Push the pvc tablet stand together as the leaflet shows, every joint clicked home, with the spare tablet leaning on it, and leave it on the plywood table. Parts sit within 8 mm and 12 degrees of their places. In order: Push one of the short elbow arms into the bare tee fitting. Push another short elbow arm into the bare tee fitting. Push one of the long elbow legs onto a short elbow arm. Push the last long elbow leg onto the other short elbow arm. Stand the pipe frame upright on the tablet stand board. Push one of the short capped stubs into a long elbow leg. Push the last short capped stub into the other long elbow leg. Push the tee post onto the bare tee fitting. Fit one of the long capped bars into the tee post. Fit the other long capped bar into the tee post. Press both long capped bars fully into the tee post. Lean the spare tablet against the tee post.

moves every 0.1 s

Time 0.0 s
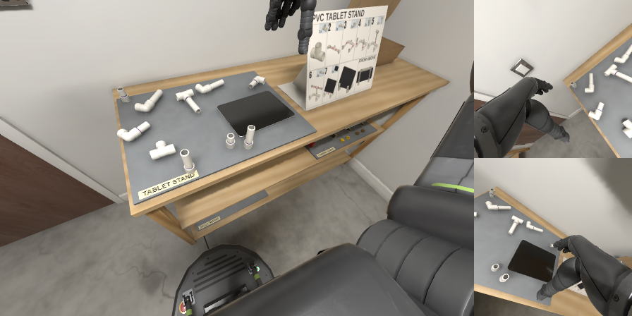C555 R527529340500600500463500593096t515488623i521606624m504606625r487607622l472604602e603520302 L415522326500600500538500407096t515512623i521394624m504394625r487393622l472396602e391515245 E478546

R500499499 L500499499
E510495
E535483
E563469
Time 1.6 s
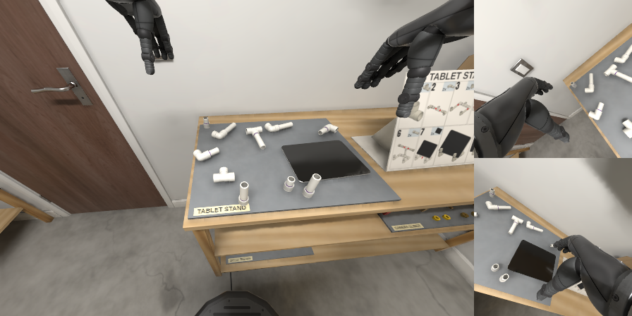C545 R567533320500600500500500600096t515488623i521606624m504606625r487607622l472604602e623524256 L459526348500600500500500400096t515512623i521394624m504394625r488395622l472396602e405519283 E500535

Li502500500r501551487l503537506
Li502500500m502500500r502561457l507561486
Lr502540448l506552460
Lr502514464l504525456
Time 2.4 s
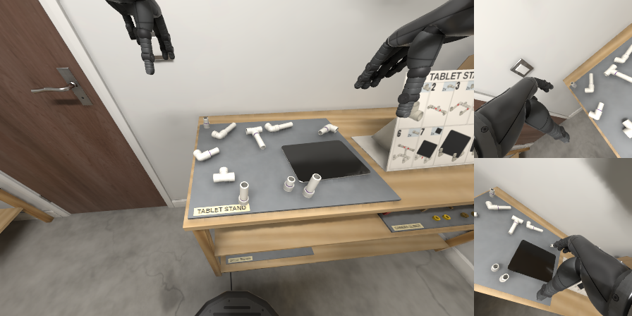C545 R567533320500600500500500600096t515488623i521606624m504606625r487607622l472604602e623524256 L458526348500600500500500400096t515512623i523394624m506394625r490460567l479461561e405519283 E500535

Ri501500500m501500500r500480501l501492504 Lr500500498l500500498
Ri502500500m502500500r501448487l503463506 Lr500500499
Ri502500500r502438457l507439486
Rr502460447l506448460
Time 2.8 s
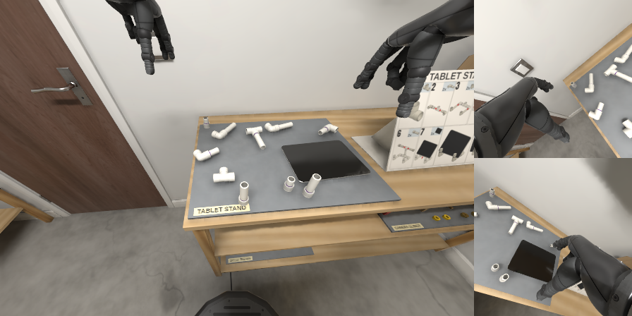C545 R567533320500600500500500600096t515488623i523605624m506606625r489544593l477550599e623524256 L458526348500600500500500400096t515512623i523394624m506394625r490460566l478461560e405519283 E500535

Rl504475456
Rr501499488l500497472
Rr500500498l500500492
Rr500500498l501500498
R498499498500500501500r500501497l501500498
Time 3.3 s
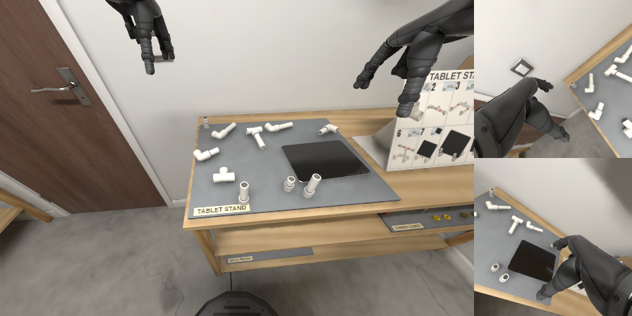C545 R567533320500600500500500600096t515488623i523606624m506606625r490540569l479538562e623524256 L458526348500600500500500400096t515512623i523394624m506394625r490460566l478461560e405519283 E500535

R496500498499500502500r500500498
R492502497498499505500r500500499
R488504496496499508500r500500499l500500499
R484505494494499512500
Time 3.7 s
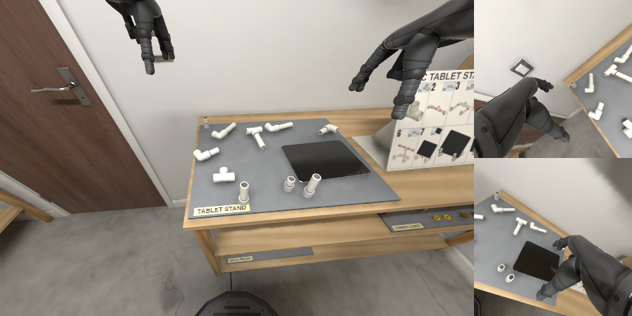C545 R564534319494600497499503600096t515488623i523606624m506606625r490540566l479539560e623524257 L458526348500600500500500400096t515512623i523394624m506394625r490460566l478461560e405519283 E500535

R481506493493499515500
R477506491491499518500
R474504489489500521500
R471501487487500524500
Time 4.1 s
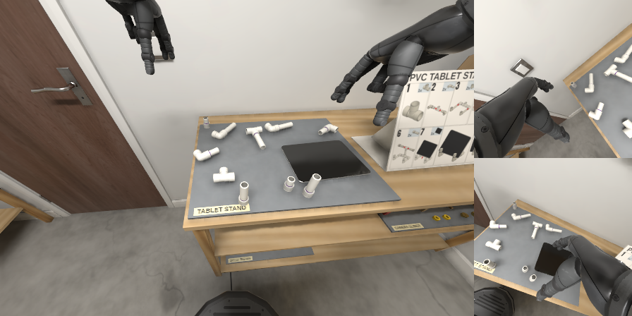C545 R555537316470594485496515599096t515488623i523606624m506606625r490540566l479539559e624528258 L458526348500600500500500400096t515512623i523394624m506394625r490460566l478461560e405519283 E500535

R470498485484501527500e504510500
R469494484481502529500
R470488483478503531500
R471482483475504533500
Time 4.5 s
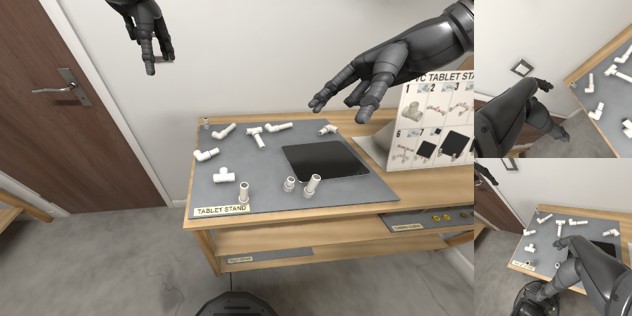C545 R541534310437570465489536593096t515488623i523606624m506606625r490540566l479539559e626532258 L459526349500600500500500400096t515512623i523394624m506394625r490460566l478461560e405519283 E500535

R474475484472505534500 L499499499
R479468486469505535500
R485462490465506536500
R492458496462506537500
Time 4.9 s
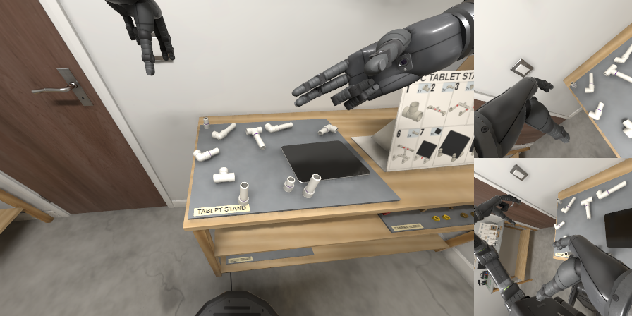C545 R532520304413515453471562573096t515488623i523606624m506606625r490540566l479539559e628539258 L458526349500600500500500400096t515512623i523394624m506394625r490460566l478461560e405519283 E500535

R501455503459506537500
R510453511455505537500
R518454518453504537500
R527458526451503537500
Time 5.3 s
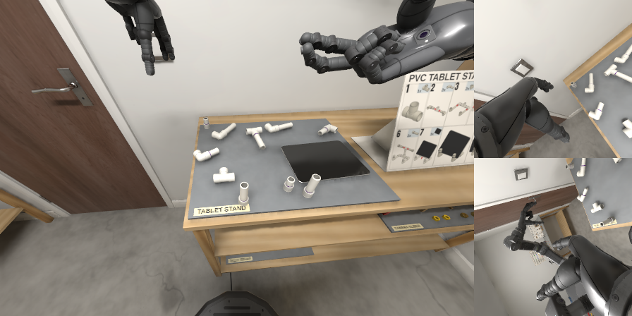C545 R535500308420447471440572534096t515488623i523606624m506606625r490540566l479539559e629545257 L458526349500600500500500400096t515512623i523394624m506394625r490460566l478461560e405519283 E500535

R535465533449501536500
R541473540448499536500
R545483545447497537500
R544495550445496537500
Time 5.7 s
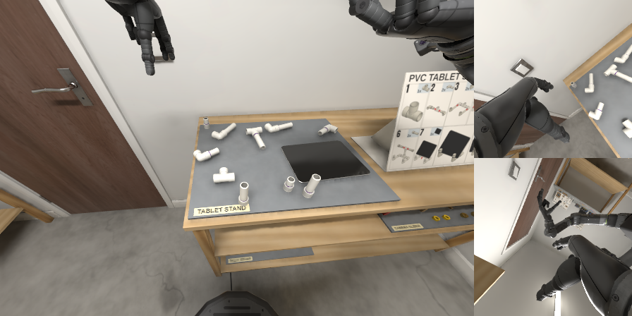C545 R552488326456413524410543491096t515488623i523606624m506606625r490540566l479539559e631551254 L458526349500600500500500400096t515512623i523394624m506394625r490460566l478461560e405519283 E500535

R532506554444496535500
R511517551447496529500
R494525545452496523500e494508514
R485531538455496520500e492509517
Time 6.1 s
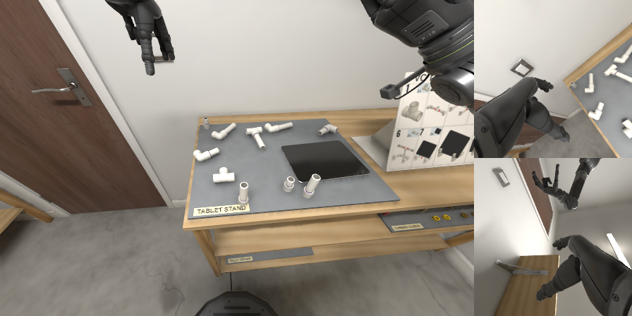C545 R560494348486440579404488473096t515488623i523606624m506606625r490540566l479539559e630554256 L458526349500600500500500400096t515512623i523394624m506394625r490460566l478461560e405519283 E500535

R483536532456497519500
R482539524457497518500
R483542517459497518500
R484546513460498517500e493510512
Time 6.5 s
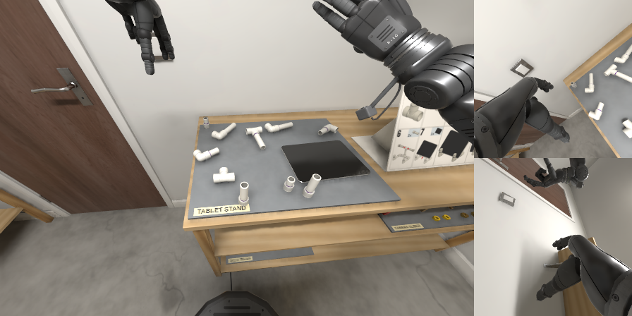C545 R555509359491485598412455485096t515488623i523606624m506606625r490540566l479539559e627558262 L458526348500600500500500400096t515512623i523394624m506394625r490460566l478461560e405519282 E500535

R487552508459499517500e495509508
R492558503457499518500e497510504
R495562496457500518500e499513500
R495560490460500516500e500513498
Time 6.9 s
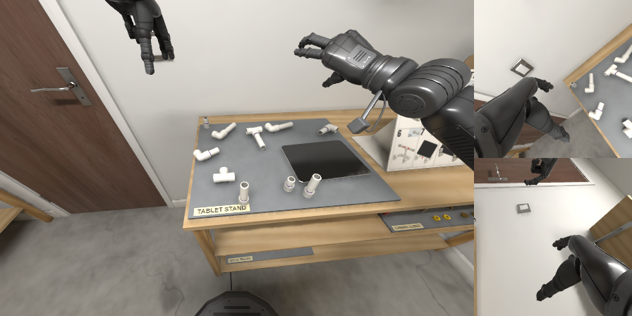C545 R551537362485545588428434521096t515488623i523606624m506606625r490540566l479539559e626562264 L458526348500600500500500400096t515512623i523394624m506394625r490460566l478461560e405519282 E500535

R495554485463500514500e500512498
R495548483466500512500e500511498
R494540482470500510500e500509498
R494533482475500508500e499507499
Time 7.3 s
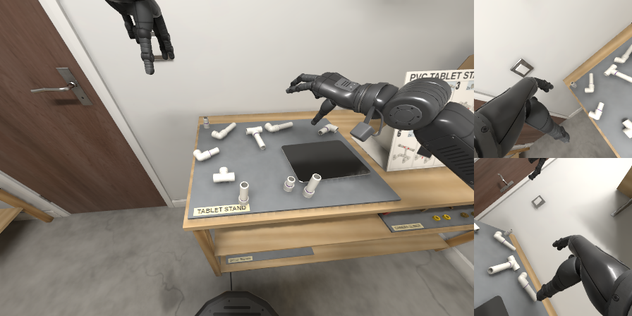C545 R549558355474576559440439552096t515488623i523606624m506606625r490540566l479539559e626566263 L458526348500600500500500400096t515512623i523394624m506394625r490460566l478461560e405519282 E500535

R495526483479500506500e500506499
R497519486484500504500e500505499
R498512490489500503500e499504500
R498506494494500501500
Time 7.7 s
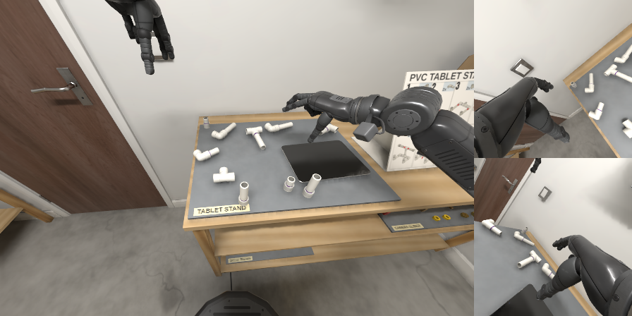C545 R547567349468586540444449565096t515488623i523606624m506606625r490540566l479539559e626568262 L458526348500600500500500400096t515512623i523394624m506394625r490460566l478461560e405519282 E500535

hold
hold
hold
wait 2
R499498498
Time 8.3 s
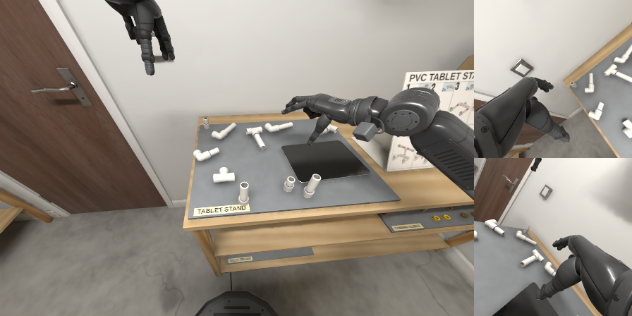C545 R547568348468587538444450566096t515488623i523606624m506606625r490540566l479539559e626569262 L458526348500600500500500400096t515512623i523394624m506394625r490460566l478461560e405519283 E500535

R499497498
hold
hold
hold
R503500502499502500500t500503501i500494501m500497500 L501502498500502500500t500497501i500506501m500503500
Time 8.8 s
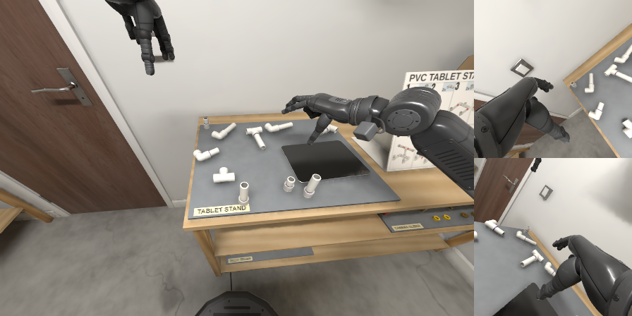C545 R547568348468587538444450566096t515488623i523606624m506606625r490540566l479539559e626568262 L458526348500600500500500400096t515512623i523394624m506394625r490460566l478461560e405519283 E500535

R508502507497504500500t500509501i500488501m500491500 L503506496500506500500t500491501i500512501m500509500
R517505515495508499500t500512501i500486501m500488500 L507513494500511500500t500488501i501514501m500512500
R525508521493511497500t500512500i501488500m500488500 L510519492500515500500t500488500i501510500m500512500
R532510526491514497500t500511500i501489500m500488500 L512524491500518500500t500496500i500504500m500505500
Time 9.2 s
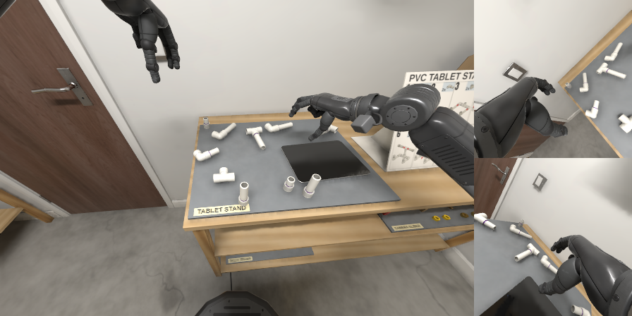C545 R552570352471589536449454572080t515498624i523592626m506596625r490540566l479539559e625568264 L461530347500600500490500401080t515502624i524408626m506404625r490460566l478461560e403522283 E500535

R534511529490515497500t500512500i500490500m500488500 L514526491500520499500t500495500i500502500m500505500
R535511530490516497500t500507500i500496500m500494500 L514526491500521499500t500495500i500502500m500502500l500499499
R536511531490516496500t500505500i500497500m500495500 L514526490500521499500t500488500i500505500m500505500r500499498l501499498
R535511531490516496500m500499500 L514525490500521500500t500498500i500501500m500501500r500499500l501500500
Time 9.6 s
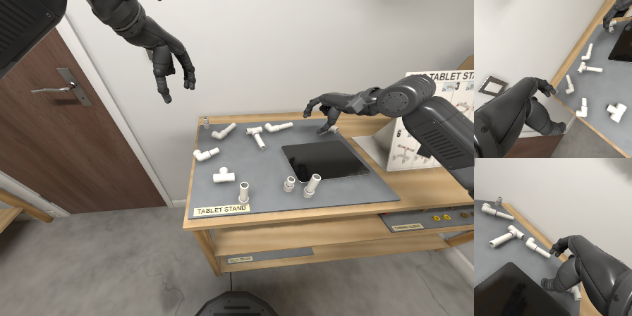C545 R568575365483595527466469589057t515511624i524581626m506583625r490540566l479539559e622567269 L467542343500600500460500408066t515493624i524413626m506411625r490460566l479461559e399531284 E500535

R535511531490516496500t500510499i499494499m500495499r500500498l500501499 L514526490500521500500t500502500i500499500m500501500
R536511530490516496500t499500500i500499500m500499500r500500501l500501500 L514526490500520500500r500500501e494517501
R536511530490517496500t500508500i500497500m500495500r500500499l500500499 L513526490500520499500
R536511530491516496500t500497500i500503500m501500500r500500501l500500501 L513525490500520499500i500499500
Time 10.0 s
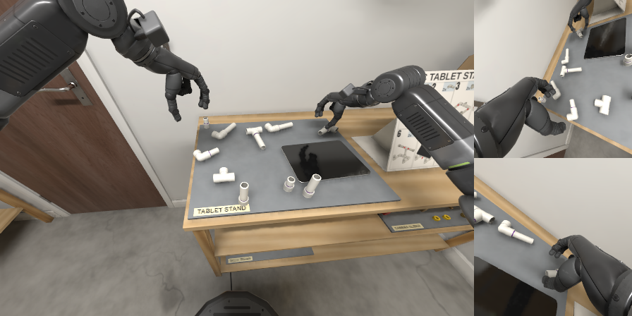C545 R581580376491598517482482597049t515515624i524578625m506580625r490540566l479540559e616564277 L472551340499600500438500421067t515494624i524412626m506412625r490459566l479461560e397538285 E500535

R535511531491516496500t500498500 L514526491500521499500
R533510530491515496500m500502500 L514526491500521500500
R530509527492514497500 L514526490500521500500
R523506520494511497500 L514526490500521500500
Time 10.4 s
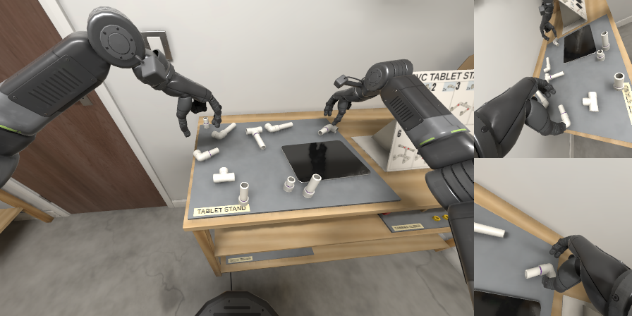C545 R597585389498600503505497600051t515514624i523580625m506580625r490540566l478539560e603559288 L479563336500600500416500445068t515494624i524412626m506412625r490459566l479461560e397545286 E500535

R514503511497507498500 L514525490500520500500
R507500505499503498500 L514525490500520500500
L514525490500520499500
L514526490500521499500e509516507
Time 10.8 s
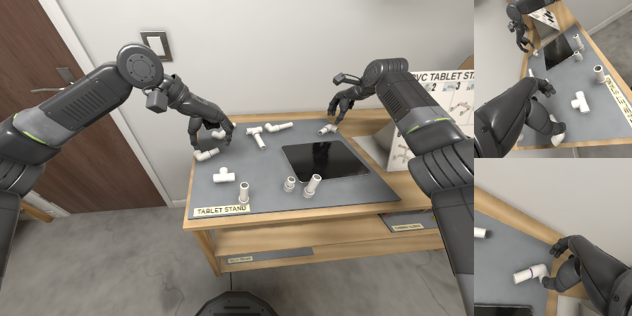C545 R601587392499600499511501599052t515514624i523580625m506580625r490540566l478539560e598556292 L484572333500600500406500467068t515494624i524412626m506412625r490459566l479461560e400553289 E500535

L514526491500520500500
L513525491500519500500
L512523491500518500500
L509517494500514500500
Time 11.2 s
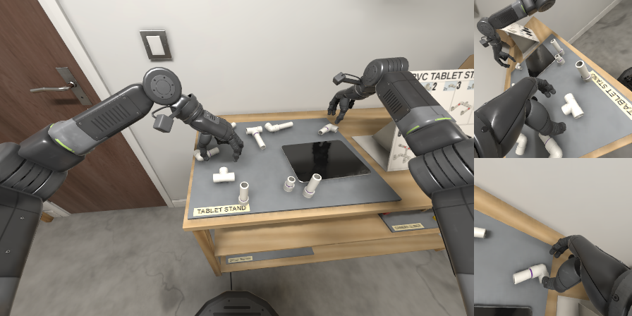C545 R601587392500600500511500599052t515514624i523580625m506580625r490540566l478539560e598556291 L490584329500600500400500497068t515494624i524412626m506412625r490459566l479461560e404558291 E500535

L506510496500509500500
L502504497
L500501498
hold
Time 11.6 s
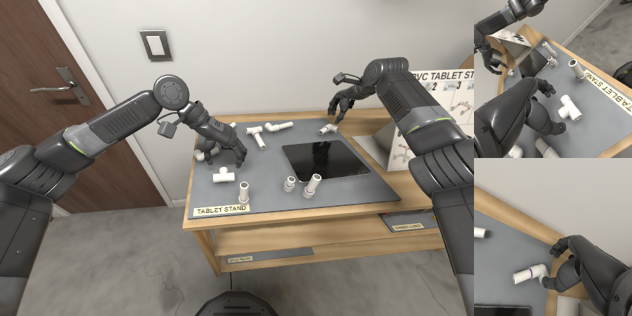C545 R601586392500600500511500599052t515514624i523580625m506580625r490540566l478539560e598556291 L492587328500600500400500505068t515494624i524412626m506412625r490459566l479461560e406560292 E500535

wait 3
L499498499
R498499498 L499497498
hold
hold
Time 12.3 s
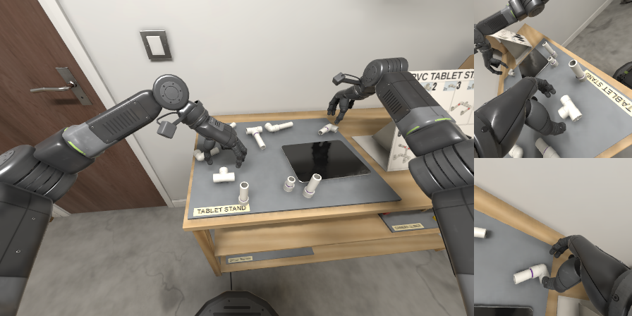C545 R600587392500600500511500599052t515514624i523580625m506580625r490540566l478539560e598556291 L492586328500600500400500505068t515494624i524412626m506412625r490459566l479461560e405560292 E500535

R499498498 L499499499
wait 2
R499502497 L499503499500501500500
R499507496 L499508498
R500513495e506506496 L500514498
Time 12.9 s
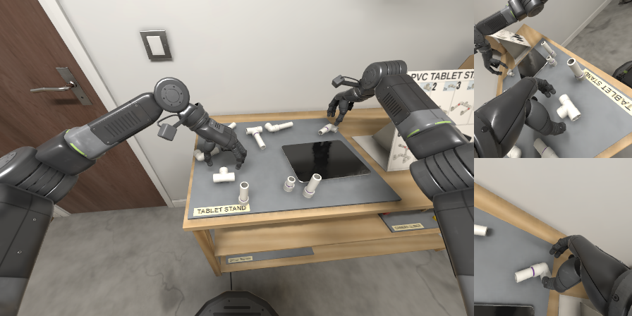C545 R601589391500600500511500599052t515514624i523580625m506580625r490540566l478539560e599557291 L491589328500600500400500506068t515494624i524412626m506412625r490459566l479461560e405561292 E500535

R499515496 L500518498
R499515497 L500518499
R499515497 L500516499
R499513498 L500514499
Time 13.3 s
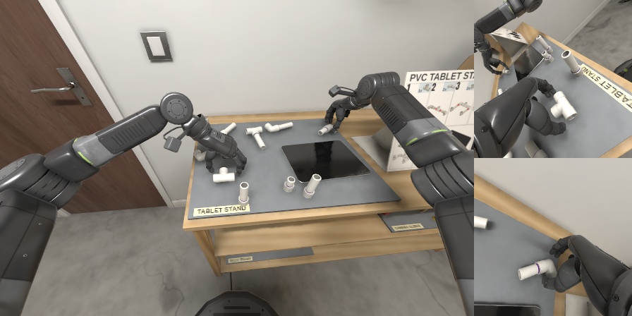C545 R601596390500600500511500599052t515514624i523580625m506580625r490540566l478539560e601560289 L492596328500600500400500506068t515494624i524412626m506412625r490459566l479461560e405565292 E500535

R499512499 L499512499
R499509499 L499510499
R499506499 L499507499
hold
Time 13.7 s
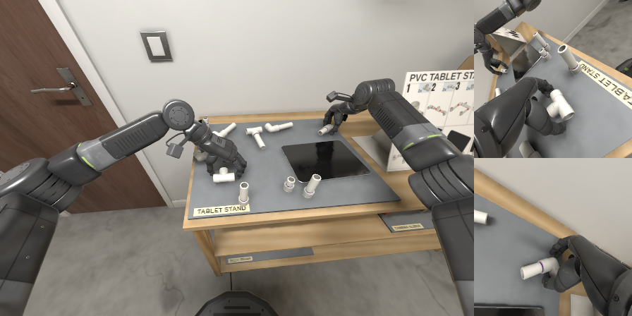C545 R600599391500600500511500599052t515514624i523580625m506580625r490540566l478539560e601563289 L492599328500600500400500506067t515494624i524412626m506412625r490459566l479461560e405567291 E500535

hold
R498496498 L498499499
R498493498500501500500 L498495499
hold
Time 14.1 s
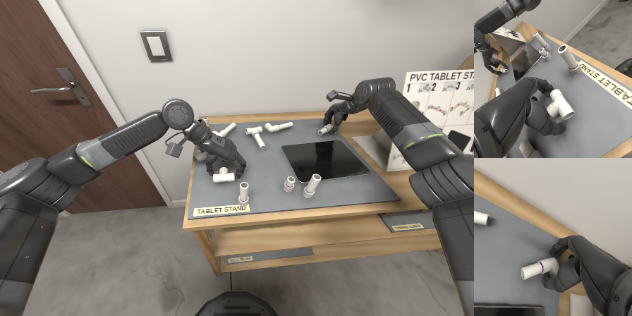C545 R600598390500600500512500599052t515514624i523580625m506581625r490540566l478539560e602562289 L491599328500600500400500506068t515494624i524412626m506412625r490459566l479461560e404567291 E500535

R499495498 L499495498
hold
Rt500503500i500497500m500497500 L499498499t500497500i500502500m500503500
Rt500509500i500492500m500492500 Lt500492500i500508500m500508500
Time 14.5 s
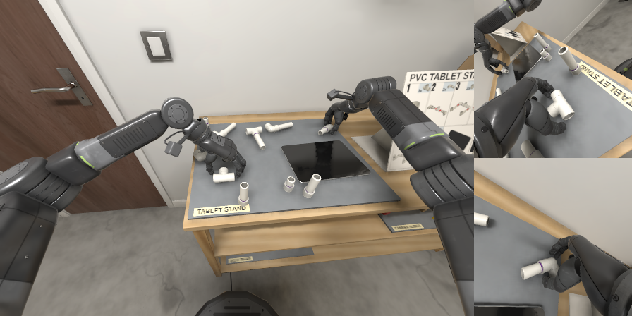C545 R600598390500600500512500599049t515515624i523579625m506579625r490540566l478539560e602562289 L491598328500600500400500506065t515493624i524413626m506413625r490459566l479461560e404567291 E500535

Rt500512500i500488500m500488500 Lt500488500i500511500m500512500
R499498499t500511500i500489500m500488500 Lt500489500i500511500m500512500
Rt500503500i500499500m500499500 Lt500490500i500512500m500512500
Rt501513497i499496499m500496498r500500498l501500498 Lt500492500i500506500m500505500
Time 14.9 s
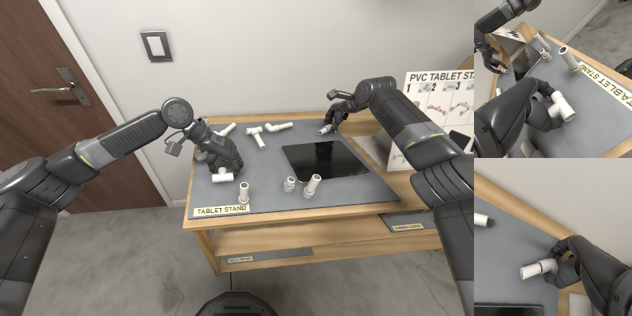C545 R600598390500600500512500599032t515524625i524570625m506570625r490540566l478539560e602562289 L491598328500600500400500506038t515481625i524427626m506429625r490459566l479461560e404567291 E500535

Rt503526491i499490497m500490495r500500497 Lt500502500m500504500
Rt503531488i498485495m500485494r500500497l501500497 Lt501490498i499506499m500504499r500500499l500500499
Rt503528489r500500497 Lt502477494i498512497m500510496r500500497l500500497
Rt502529489i498483495m499483494r500500497l500500498 Lt503469491i498516496m500512495
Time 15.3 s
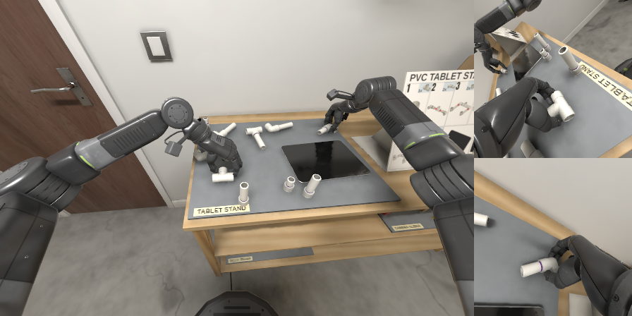C545 R600598390500600500512500599026t516528624i523569625m506570624r490540562l479540556e602562289 L491598328500600500400500506030t514477624i524426626m506437623r490459564l479461558e404567291 E500535

Rr500500497l500500498 Lt503475493i498516496m500507497r500500497l501500497
Rr500500497l500500498 Lt504479494m500504499r500500497l501499497
Rt502529489i498485496m500485495r500500497l501501498 Lt503487497i499514498m500500501
R499495499t502527490i498486497m501487496r500501497l500501498 L499496499t503489498i499512498r500500497l500500498
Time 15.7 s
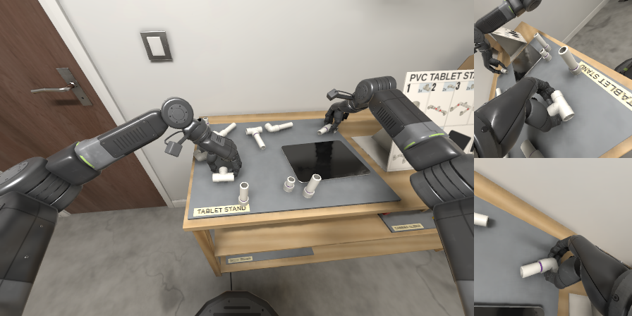C545 R600598390500600500512500599026t515527624i524568625m505568625r490540559l479540554e602562289 L491598328500600500400500506029t514476624i524426626m506438623r491460561l479460555e404567291 E500535

R499491499t502526491i498487497l500501498 L499492499t503491498i499511498m500499501l500500498e500494501
R499484498t501524492m500488496l500501498 L500484499t502495499i499509499m500497501r499500497l500500498e501490502
R499479498t501522493i499488497r500501499 L499479499t502497500i499507499m500496501r499499498l500499499e502489503
R499475499t501521493i499489497m500489496l500501499 L499476499t502497500e503489503
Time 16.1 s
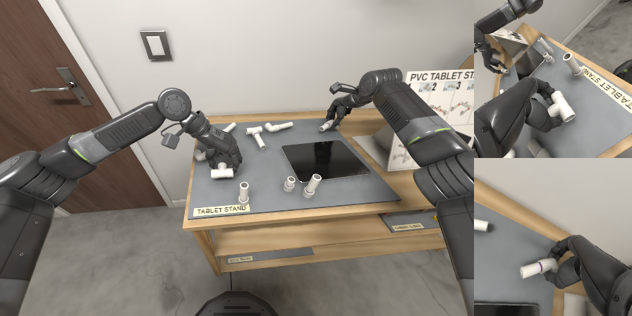C545 R600591390500600500512500599027t515527624i524568625m506569625r490541557l479541551e602560289 L491592328500600500400500506033t515480624i524428626m506435624r490459558l479460553e405563292 E500535

R499476499t501520493i499490497r499501499 L499477499t502495499r500499500e503489503
R499480499t501519494m500490496r499501499 L500481499t501493499r500499501l500500501
R499487498t501520494r500501499 L500488499t501492499
Rt502524492i498490497m500489496r500501499 L500493499i499506499m500501500r500499500
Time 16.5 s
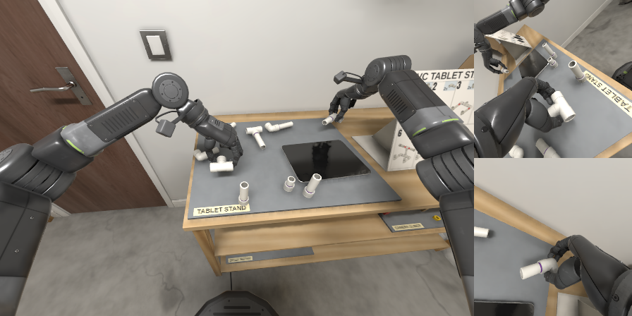C545 R600585390500600500512500599027t515526624i524567625m506568625r490542556l478542551e600556290 L492585328500600500400500506034t515480624i524428626m506434624r490458559l478460553e405559292 E500535

R500497499t502526491i498489497m500488496 Lt501491499r500499499l500499499
hold
Ri498488497r500501500 Lt501492499r500500499
Rt502526491 Lt502493499
